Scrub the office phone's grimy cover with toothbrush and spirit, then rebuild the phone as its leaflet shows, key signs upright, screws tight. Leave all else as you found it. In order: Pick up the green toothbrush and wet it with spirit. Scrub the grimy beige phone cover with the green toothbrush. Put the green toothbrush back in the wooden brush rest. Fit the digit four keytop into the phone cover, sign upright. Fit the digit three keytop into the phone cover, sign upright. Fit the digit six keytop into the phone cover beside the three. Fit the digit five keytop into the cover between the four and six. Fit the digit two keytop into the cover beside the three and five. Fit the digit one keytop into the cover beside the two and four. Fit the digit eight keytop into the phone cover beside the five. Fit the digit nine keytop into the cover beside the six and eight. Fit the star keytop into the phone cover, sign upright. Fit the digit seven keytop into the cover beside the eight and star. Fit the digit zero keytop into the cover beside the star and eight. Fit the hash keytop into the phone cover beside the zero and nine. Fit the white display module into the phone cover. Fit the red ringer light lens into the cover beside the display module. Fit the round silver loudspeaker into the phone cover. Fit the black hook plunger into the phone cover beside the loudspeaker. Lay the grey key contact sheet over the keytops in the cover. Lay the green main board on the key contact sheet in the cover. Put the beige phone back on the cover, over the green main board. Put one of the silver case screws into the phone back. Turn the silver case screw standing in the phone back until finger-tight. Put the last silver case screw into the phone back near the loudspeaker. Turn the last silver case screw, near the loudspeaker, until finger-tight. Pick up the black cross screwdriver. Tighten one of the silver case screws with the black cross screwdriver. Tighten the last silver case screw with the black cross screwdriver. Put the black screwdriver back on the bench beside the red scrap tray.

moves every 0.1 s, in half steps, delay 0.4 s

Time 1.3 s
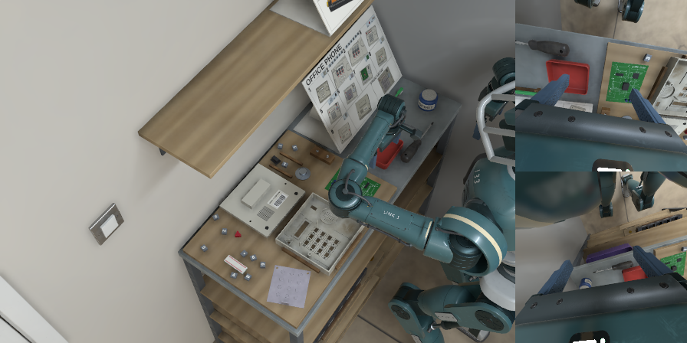C555 R638852525500600500433500426110e709772529 L565876520500600500434500425110e529834455

hold
B500501500
B500505501
B501510503
B501515504
B501519505
B501523506
B501527507
B502531507
B502533508
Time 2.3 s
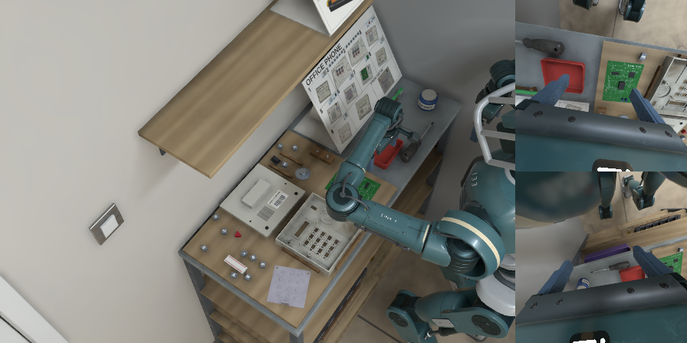C555 R635852522500600500433500425110e706772527 L561876516500600500434500425110e526834452

B502534509
B501536509
B502536509
B502536509
B502536509
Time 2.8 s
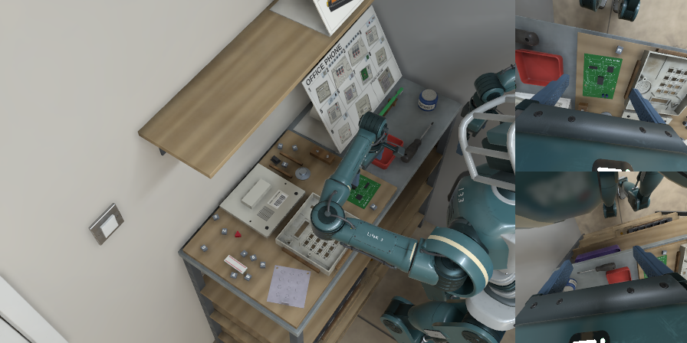C555 R624852512500600500435500424110e693772518 L550876505500600500436500423110e515834437

B501534508
B501532508
B502530508
B502527507
B501522505
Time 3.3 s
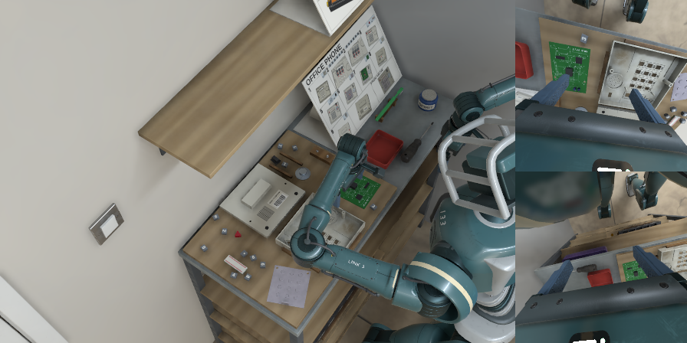C555 R606852496500600500438500422110e676772505 L533876486500600500439500421110e502834419

B501518504
B501514504
B500509503
B500504501
hold
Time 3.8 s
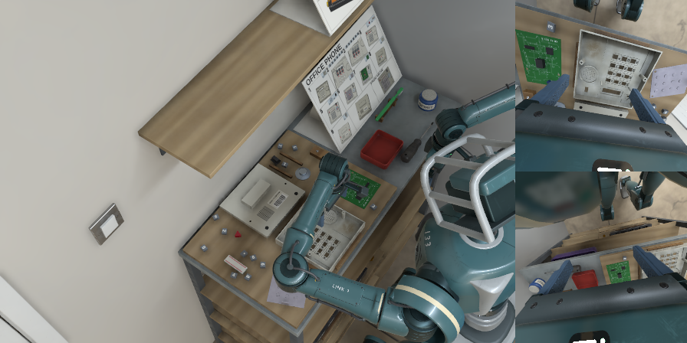C555 R594852484500600501440500420110e664772495 L521876471500600500441500419110e492834404

hold
hold
hold
L500484500
L496464499500498500500e501466496
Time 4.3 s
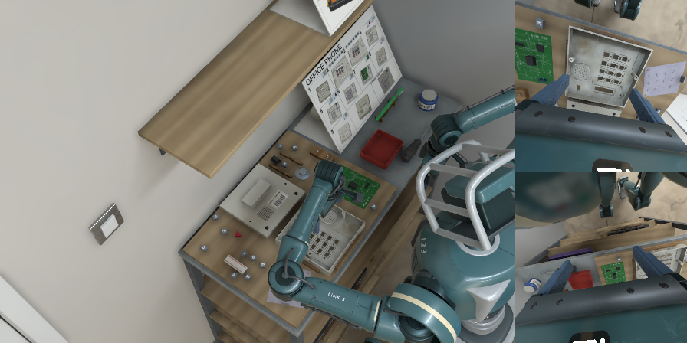C555 R591852480500600500441500419110e661772492 L518876467500600500442500419110e489834399

L480444496500490500500e500446488
L459434491500478498500e498452479
L431448486499462496500
L408474479499450496500e490478459
L397492476499442496500e491478455
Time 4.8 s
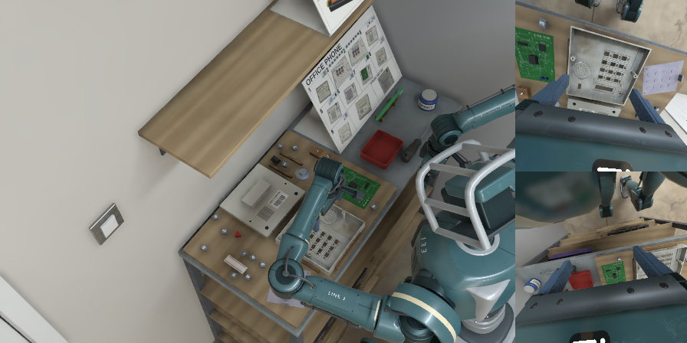C555 R591852480500600500441500419110e661772492 L518872467500600500442500418110e489831399

L395498476498440498500e492488460
L398500479498444498500
L410500481498450498500
L434500484498462498500
L459500491498478500500
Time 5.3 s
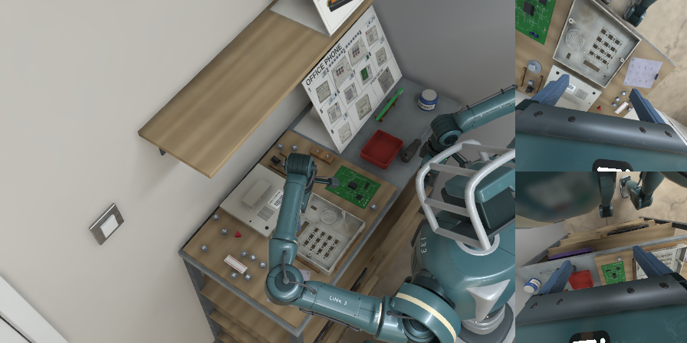C555 R591852480500600500441500419110e661773492 L498861463503600500477501403110e488822390

L480500496
L496500499500498500500
hold
hold
hold
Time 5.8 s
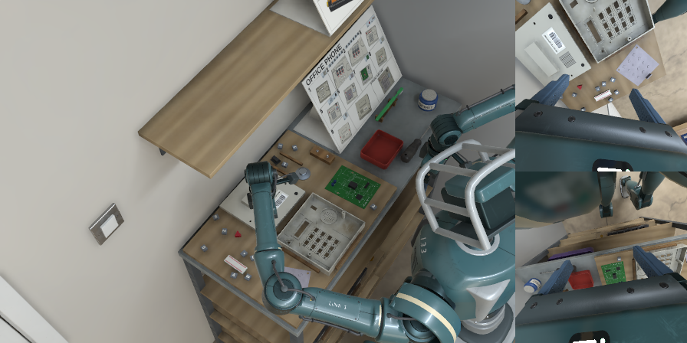C555 R591852480500600500441500419110e661772492 L477861458506600500517499402110e487822386

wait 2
R497496504500504502500
R496492509499508506500
R493488515496512509500
R490482518495518513500
R489476524495524515500e535526509
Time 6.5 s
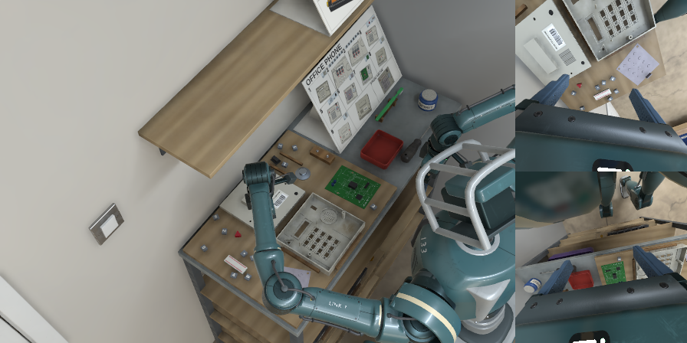C555 R591852480500600500441500420110e661772492 L477861458506600500518499402110e487822386

R489472532492530519500e540536514
R490470539488534520500e546542516
R491468543485536521500e548548516
R492466547483538523500e547556520
R495468552479540524500e548564524
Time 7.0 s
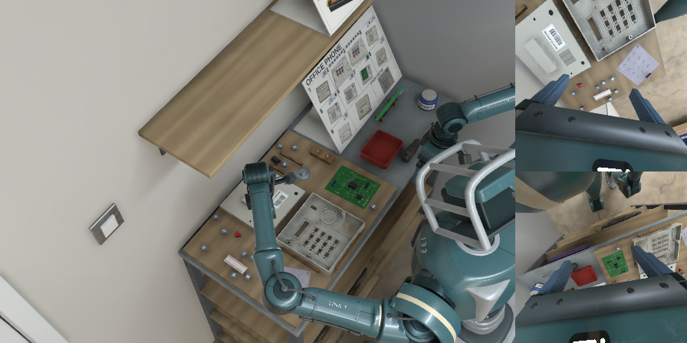C555 R588847486488599497428489431110e667777493 L477861458506600500518499402110e487822386

R497472554475540523500e543570527
R496478556473538523500e536576532
R494486558469538522500e527582536
R492494556464536517500e518582541
R489500553460534514500e505586546
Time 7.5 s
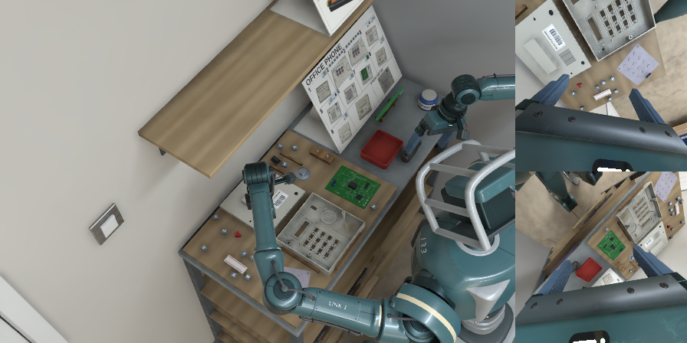C555 R587838499464592489414462465110e680792499 L477861458506600501518499402110e487822386

R482508547461530510500e492584549
R473518541460526504500e479580553
R466524534461520500500e464572554
R457528528464516497500e454562554
R449528520467514491500e444548554
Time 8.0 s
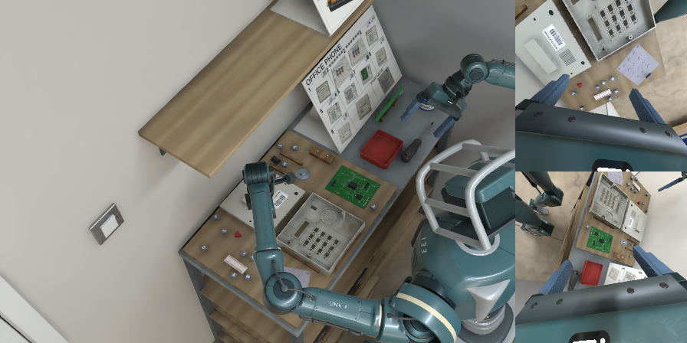C555 R585836514442578475419443511110e686814510 L477861458506600501518499402110e487822386

R443532510470512486500
R440532504475510481500e431528547
R441530498480508477500e428514542 Le500496500
R442530494485508476500e429500536 Le500502500
R442526494491508476500e430490530 Le500506500
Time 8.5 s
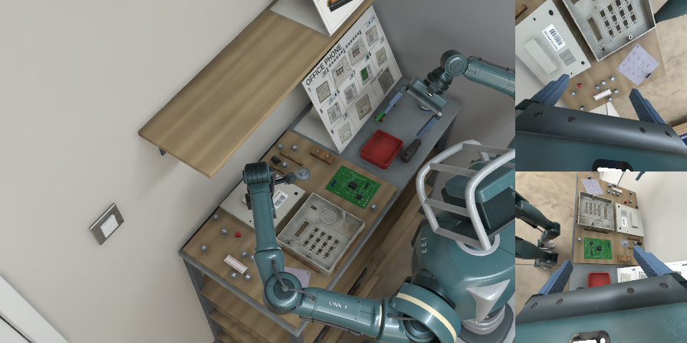C555 R575843522439569461422454541110e676833524 L477861458506600500518499402110e487822386

R448524493497508475500e430484524
R454522494501510474500e437478517
R460520498503510476500e444474513
R465516501506510479500e451470508
R471514500508510479500e454466505
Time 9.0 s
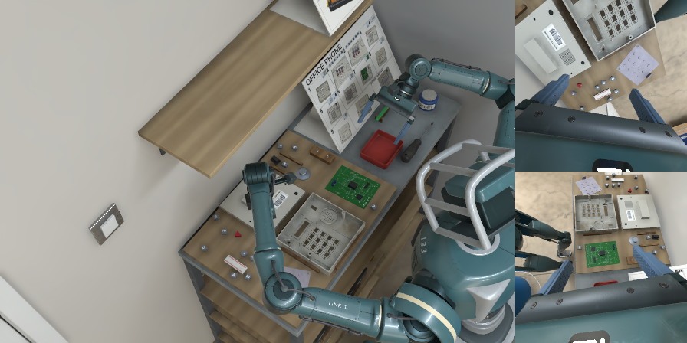C555 R557852521452574453418482555110e656835535 L477861458506600500518499402110e486822386

R477510503510510482500e461468502 L500500500
R482508507509508486500e467470499
R487506505507508487500e474476499
R489504504506506491500e482482498
R493502505505504495500
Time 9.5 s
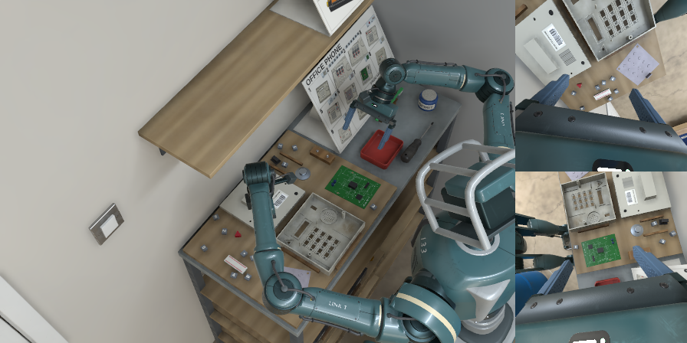C555 R547856521466586461422497562110e640828539 L477861458506600500518499402110e487822386

R497500504
hold
hold
R500500500502498500460 L498500500500498500460
R506500511506490501460 L489500496500494500460
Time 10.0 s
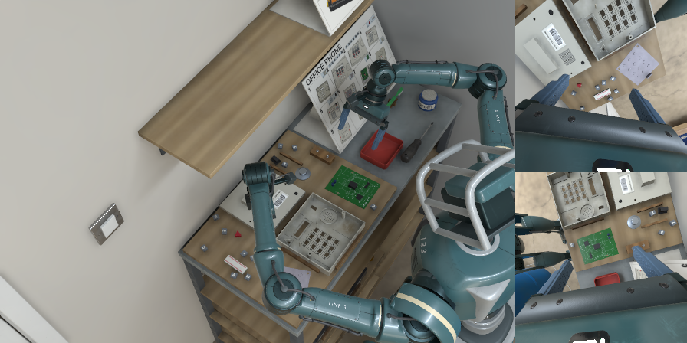C555 R544858522472590468425500567110e634822539 L477861458506600500518499402110e487823386

R513500525511476504460 L475500491500486500460
R526500544519458508460 L451500482500474500460
R532500560527442510460 L430502473502462498460
R535502567529434510460 L415510466502454498460
R537502567527432508460 L413522466502452498460
R539500567527432506467e511496498 L427538470500460498466
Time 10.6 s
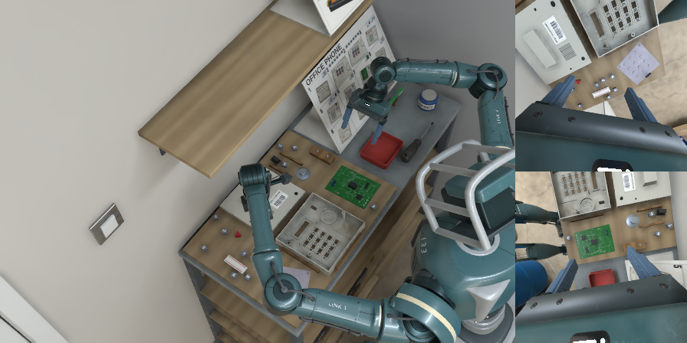C555 R546857526473592470417494556086e634822539 L473861457506600501526499403086e486823385

R537500567525432505500 L447548479500472498500
R537500567524430503500 L471542490500484500500
R537500569524430503500 L489528496
R539500569522428501500 L498514500
R539500567521428498500
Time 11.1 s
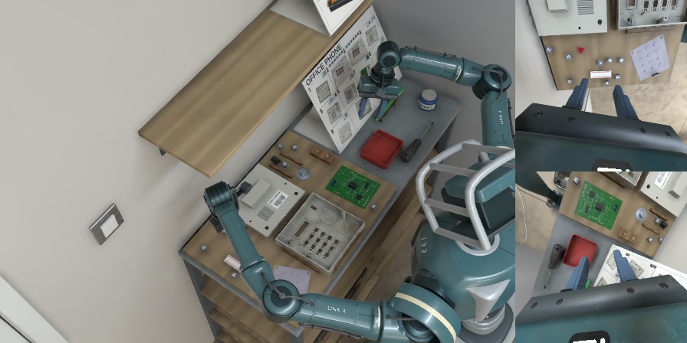C555 R557857544482596480402480493041e637823539 L452867449507600505561500421041e485825382

R537500567519428498500e502496498
R537500567519428496500e498492500
R537500567518428493500e496494499
R535502567516428493500
R537508569514428493500
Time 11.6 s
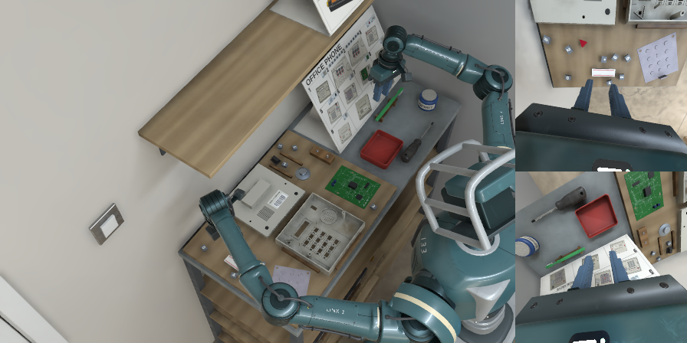C555 R568857563491599490429487431030e638824539 L449873448507600505565500424030e485829382

R537522569512426490500
R537544567513426488500
R537566567511428486500
R539578567510428484500
R537580567510428484500e495516503
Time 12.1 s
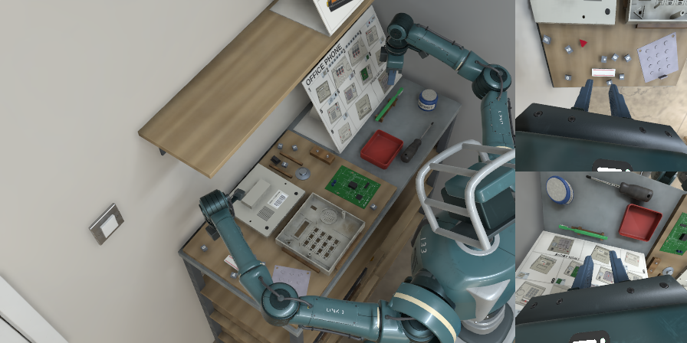C555 R578859582500600501489501401030e637823539 L449872448507600505565500424030e485828382

R535580567508430483500 Le500496500
R532578562505436485500
R524580544502452488500
R513578525502472492500
R504560511503488496500
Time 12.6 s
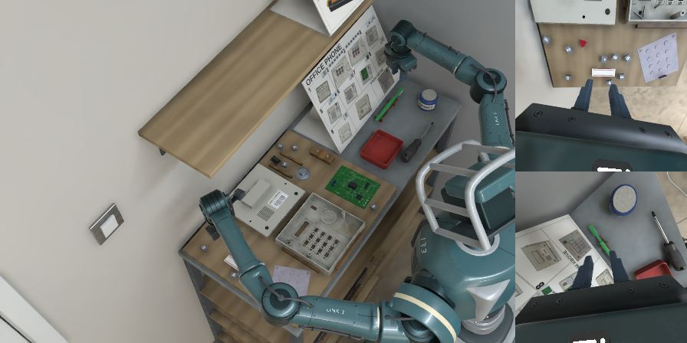C555 R589878600510599512555505417030e636828539 L449873448507600505565500424030e485829382

R501538504
R500518500
R500506500500500500500
R500500500
hold
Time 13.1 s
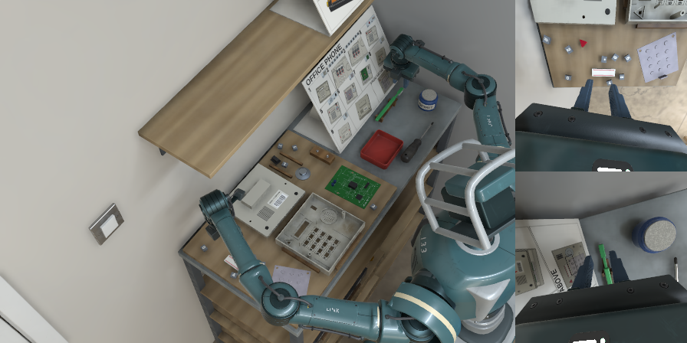C555 R594896608514598517578500438030e633835540 L449873448507600505565500424030e485828382

R500502500 L500502498500496500503
R500516498 L500510490500486500500
R500530498500498500500 L498522479498474502500
R500532498 L498544463493454503500
R500526498 L498564451491438504500
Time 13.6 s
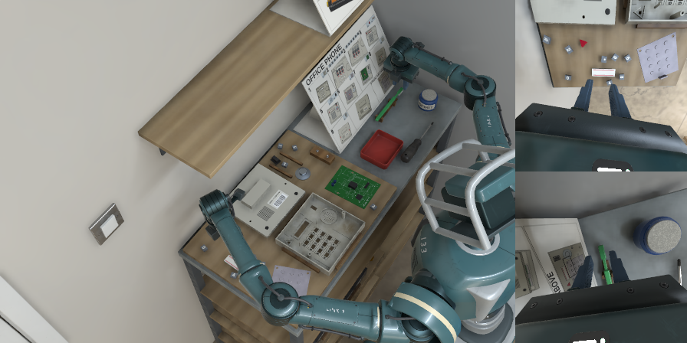C555 R594898608514598517578500438030e632836540 L449872448507600505565500424030e485828382

R500518500 L498576451491440504500
R500508500 L500574463495452505500
R500504500 L500558480497472504500
R500502500500500500470 L500538492
L500518498
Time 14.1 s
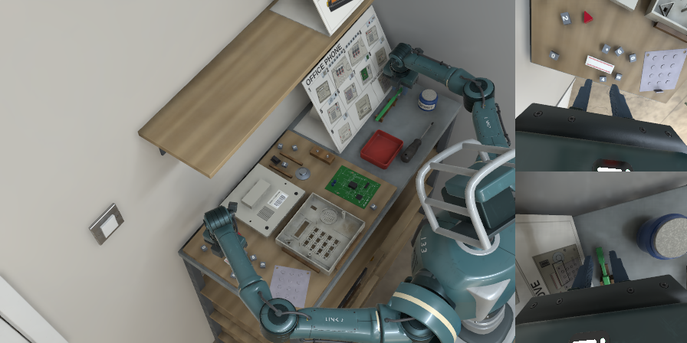C555 R594905608514598517579500438030e632838540 L449884439502600502589499455033e484832373

L500506500
hold
hold
hold
R500496500
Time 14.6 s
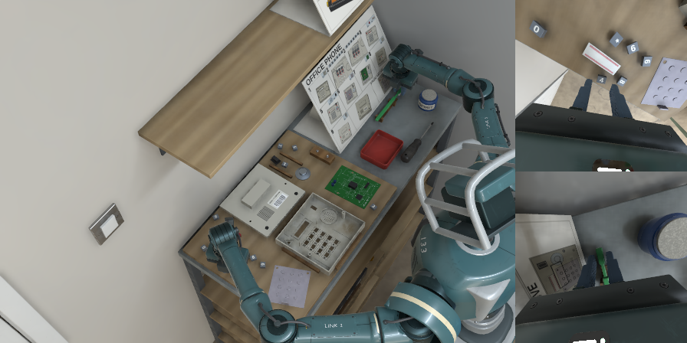C555 R594906608513598517579500438015e632839540 L448895435500600500596500471033e484837368

R500478500
R503458496500504500500
R514434491500520502500
R528424481497538504500
R541442472497556504500
R550472467498568500500
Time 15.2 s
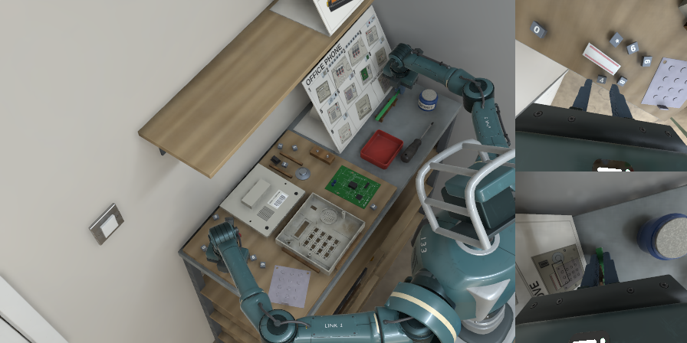C555 R594905608514598517579500439010e632838540 L448895435500600500596500471033e484837368

R552492466498572500500
R550498466498568500500e539496492
R539500471500554498500e530496494
R524500483500536498500e517498495
R512502492498518498500
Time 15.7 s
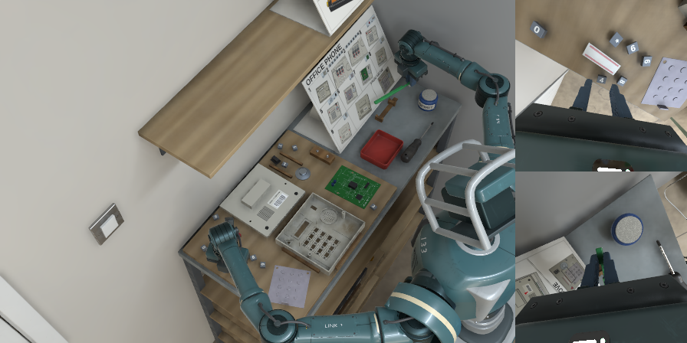C555 R602889602517598510548501412010e642833539 L448895435500600500596500471033e484837368

R505502497
R500500498500500500500
R500500500
R502500500
R515504497
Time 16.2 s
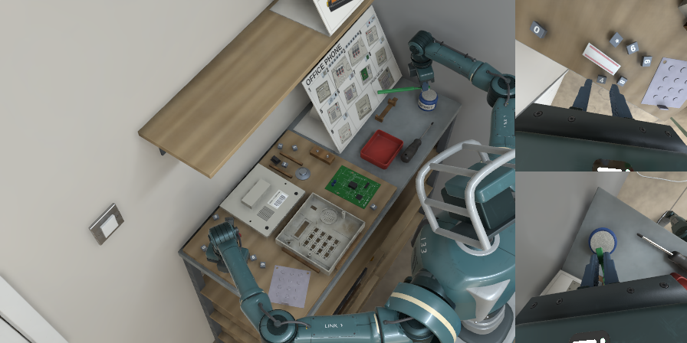C555 R611889596521598502507501400010e648833538 L448895435500600500596500471033e484837368

R527508496
R521518496
R506526499
R500522500
R500514500
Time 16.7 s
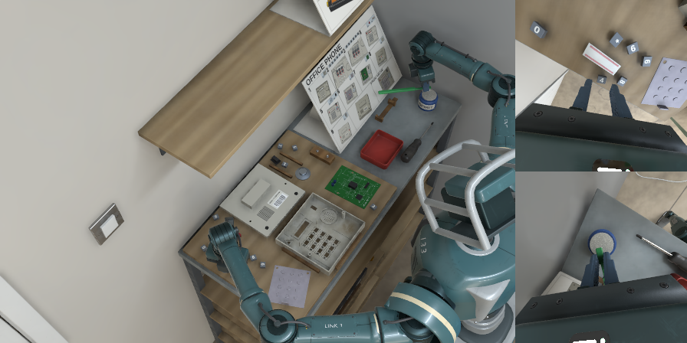C555 R612889596521598502507501400010e650833537 L448895435500600500596500471033e484837368

hold
hold
hold
R497488495
R491476486
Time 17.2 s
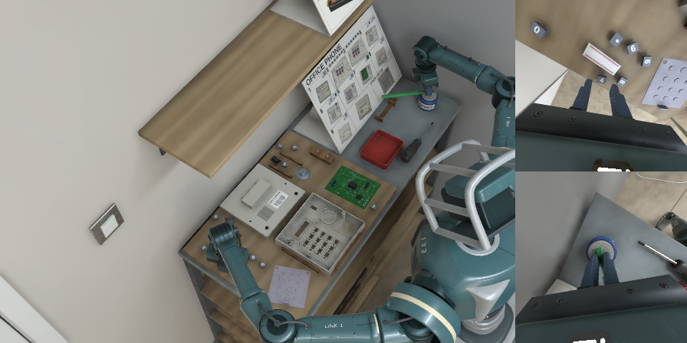C555 R615894595521598502507501400010e652835537 L448895435500600500596500471033e484837368

R475476462
R456488436
R440496416
R433498402
R430500395
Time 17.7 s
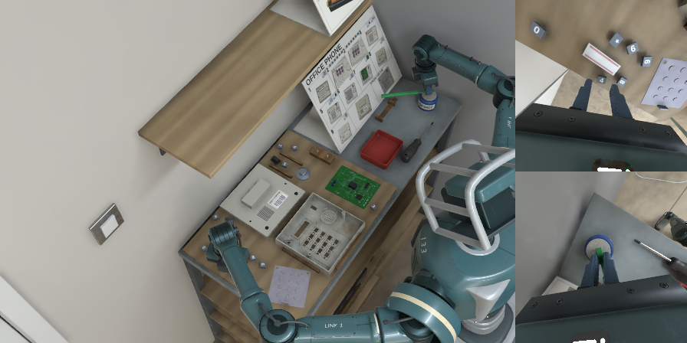C555 R614891594521598502507501400010e653834537 L448895435500600500596500471033e484837368

R428502395e478490506
R428500395498502502500
R428500395
R430502395
R428500395498500500500
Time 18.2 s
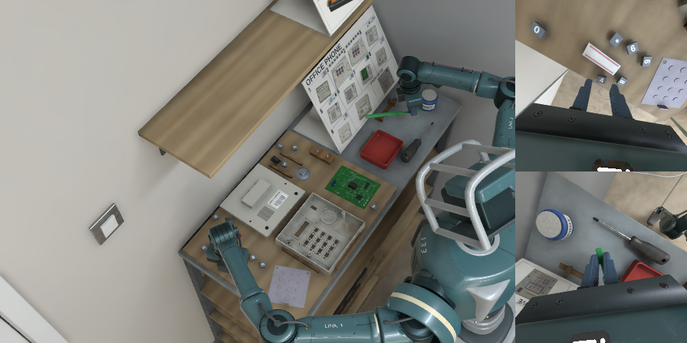C555 R596890568522598503507502400010e654834536 L448895435500600500596500471033e484837368

R428500395e429486510
R428500397 Le498496502
R428498397
R428500397
R430502397
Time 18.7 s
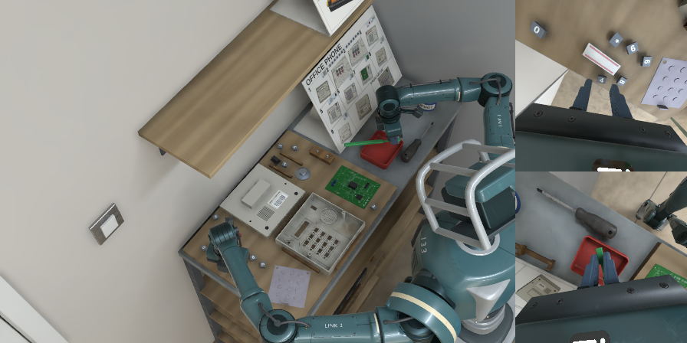C555 R576890540521598503506502400010e642833539 L448895435500600500596500471033e484837368

R429500399498500500500
R429498399
R429500399e399494465
R428502397
R429500399
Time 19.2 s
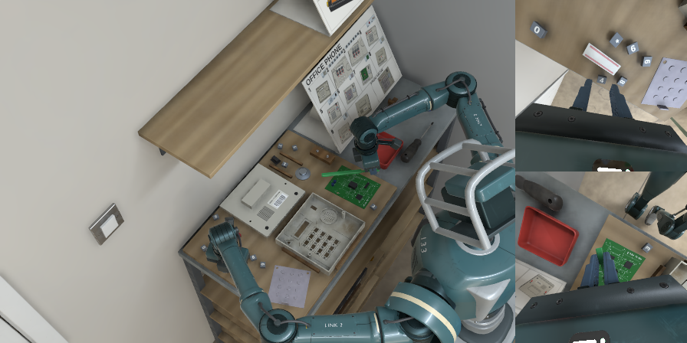C555 R556890512521598503507502400010e617829539 L448895435500600500596500471033e484837369

R432500404
R438500414
R453500433e445496452
R472500459
R487500483
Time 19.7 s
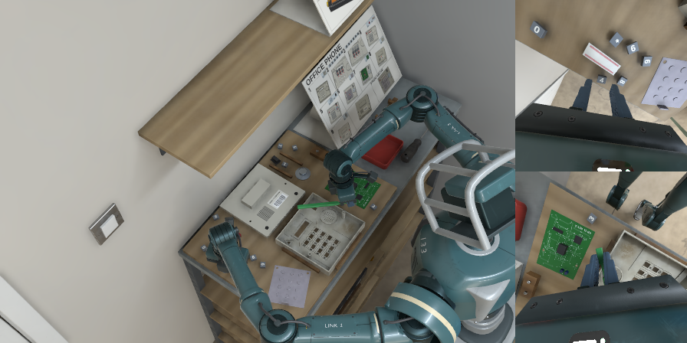C555 R536890484522598503507501400010e587829528 L448895435500600500596500471033e484837368

hold
hold
hold
hold
R508506500
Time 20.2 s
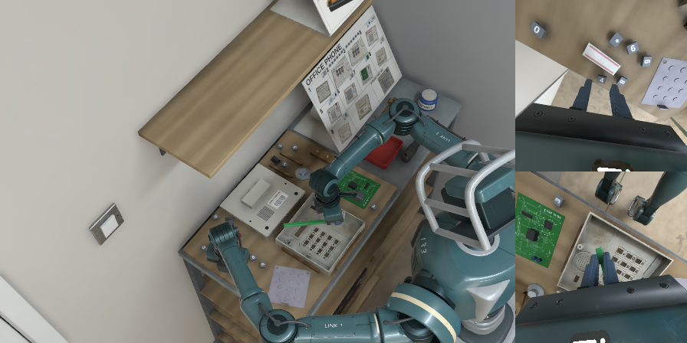C555 R527890471521598503507501400010e574829517 L448895435500600500596500471033e484837368

R516516499
R519530498
R516538499
R508534500
R502522500
R500516500
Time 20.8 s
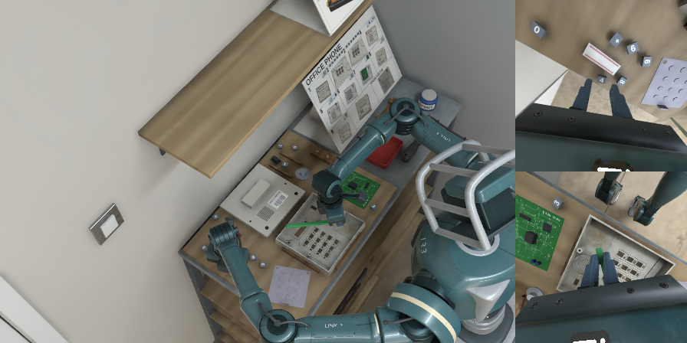C555 R529892471521598503507501400010e575830518 L448895435500600500596500471033e484837368

R500514500
R500512500
R500508500
R505504507
R509502516
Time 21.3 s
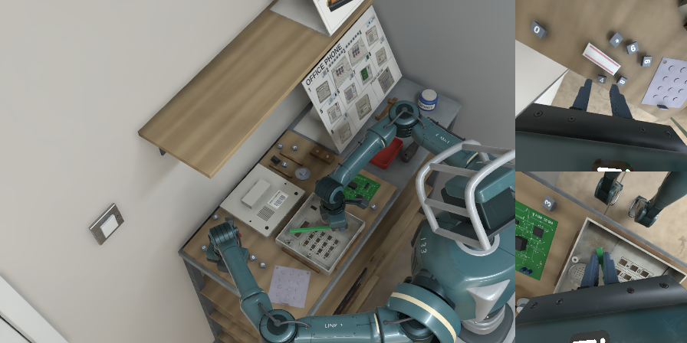C555 R531899471521598503507501400010e575834519 L448895435500600500596500471033e484837368

R514502519
R519502514
R522502505
R523502497
R523502488
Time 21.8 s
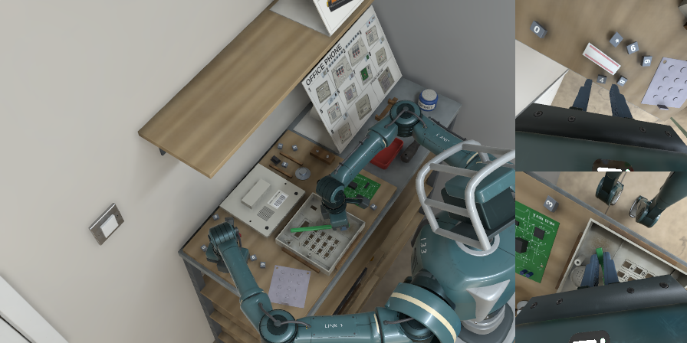C555 R532901473521598503507501400010e576835520 L448895435500600500596500471033e484837368

R518502483
R505502477
R493502474e479496481
R488502477
R487502483498500500500
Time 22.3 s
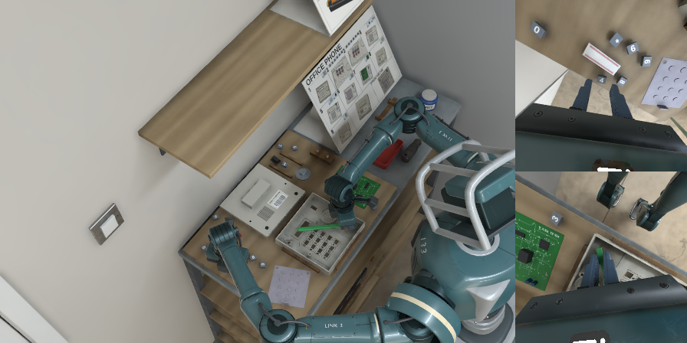C555 R537901473521598503507502400010e580835523 L448895435500600500596500471033e484837368

R482502496
R478502510
R476502517
R477502520
R490502520
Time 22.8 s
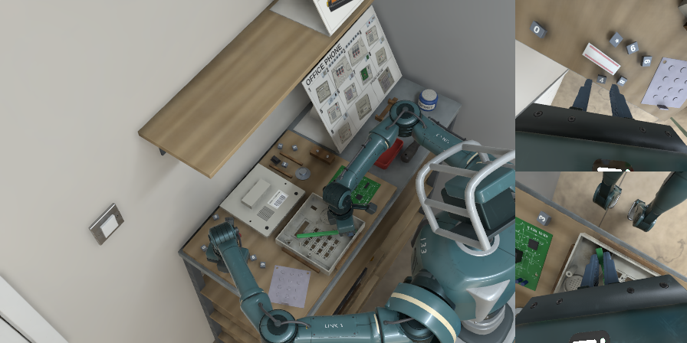C555 R536901468522598503507501400010e576835519 L449895435500600500596500471033e484837368

R502502521
R512502519
R519502514
R523502507
R523502497
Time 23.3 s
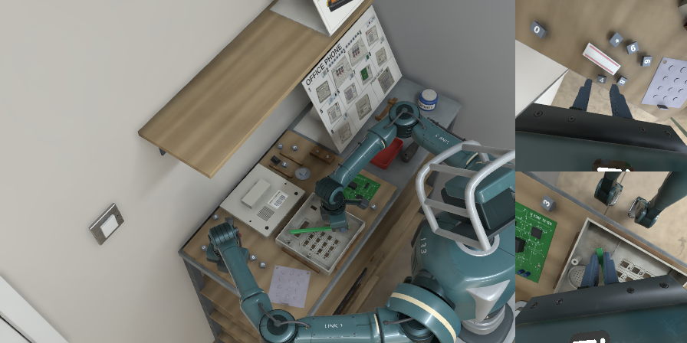C555 R531901472522598502507501400010e575835519 L448895435500600500596500471033e484837368

R523502488
R520502482
R507502477
R493502474
R486502477
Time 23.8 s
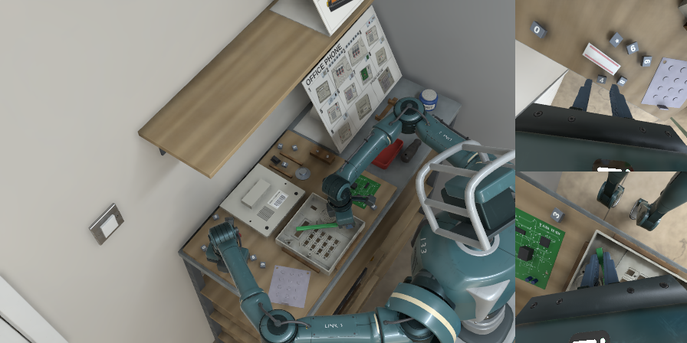C555 R536901474522598503507501400010e579835522 L448895435500600500596500471033e484837368

R487502483
R484502497e491496492
R480502510e495494495
R476502517
R476502517
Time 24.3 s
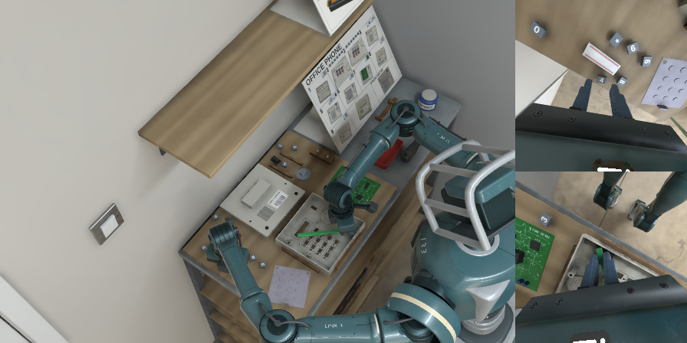C555 R537901469522598503507501400010e577835520 L448895435500600500596500471033e484837368

R483502511
hold
R500502502
hold
hold
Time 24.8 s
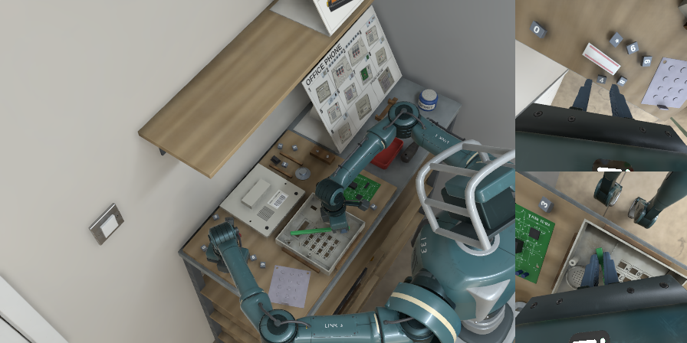C555 R531901471522598502507501400010e575835519 L448895435500600500596500471033e484837368

R504502511
R508504518
R515504517
R519504514
R523504507
R525504497
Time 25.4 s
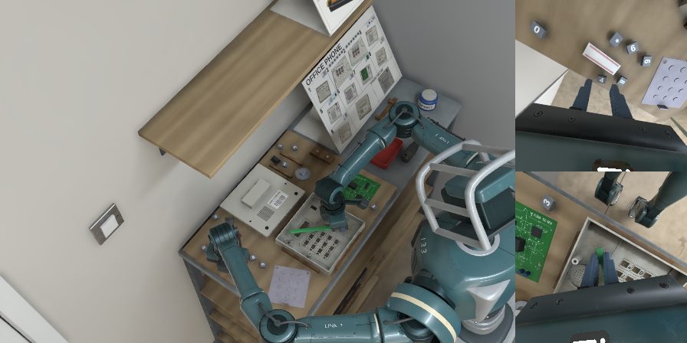C555 R531901472522598502507501400010e575835519 L448895435500600500596500471033e484837368

R523504488
R520504482
R507504475
R494504472
R488504477
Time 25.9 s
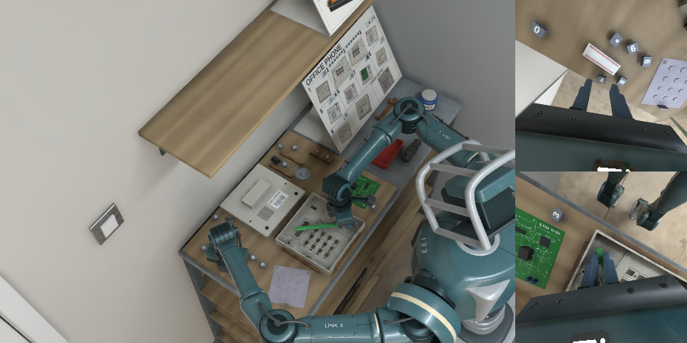C555 R536901474522598503507501400010e579835522 L448895435500600500596500471033e484837368

R489504483
R484504497
R480504510
R476504517
R477504520
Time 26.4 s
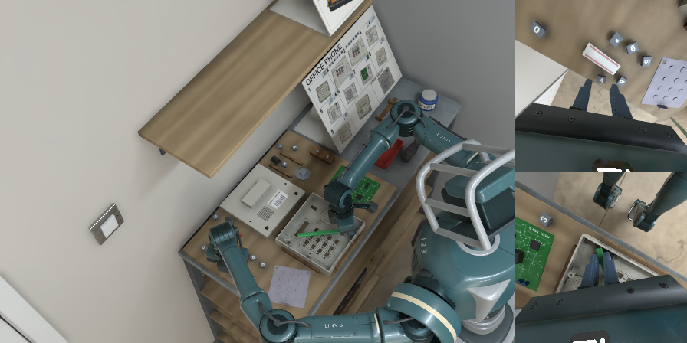C555 R536901468522598503507501400010e577835520 L448895435500600500596500471033e484837368

R487504522e504492503
R501504523e509492508
R514504521
R519504516
R523504507
